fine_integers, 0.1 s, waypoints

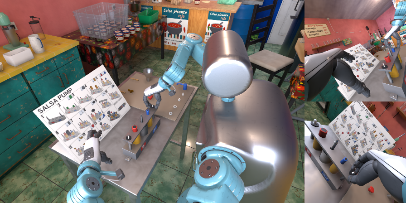R 422 -132 132, 0 0 -100, 99 15 0, 18, tips 15 28 124, 21 61 125, 4 60 125. L 487 193 176, 15 -62 -77, -64 53 -56, 96, tips 15 12 123, 21 -106 124, 4 -106 125. Base. Camera 153 509 730, 30 -71 -63, -93 -36 -3
42223,-13202,13179,-20470,-23786,38,1756,1488,2804,12435,2136,6122,12514,365,5998,12525,48748,19349,17580,10603,-26618,10317,9600,1518,1199,12310,2118,-10566,12424,410,-10620,12530,0,0,0

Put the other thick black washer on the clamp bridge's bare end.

42238,-13225,13142,-20426,-23887,-29,1618,1488,2704,12435,2136,6021,12514,387,5855,12464,48747,19374,17636,10603,-26613,10314,9600,1518,1199,12310,2118,-10565,12424,410,-10619,12530,-14,30,0
